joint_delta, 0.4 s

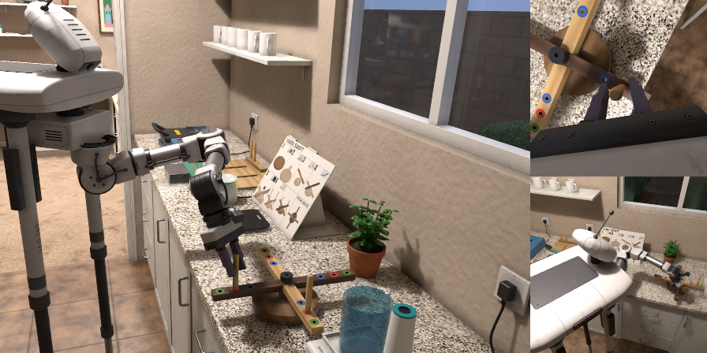R joints -38 101 87 117 102 75 -63, 739 -188 1015, 42 -14 -90, -33 -94 0, 33. Torso joints 670. Base. Camera 1032 -1201 1626, -21 92 -33, 97 23 4

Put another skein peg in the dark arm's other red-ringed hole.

R473548423483418549513500 B500500500
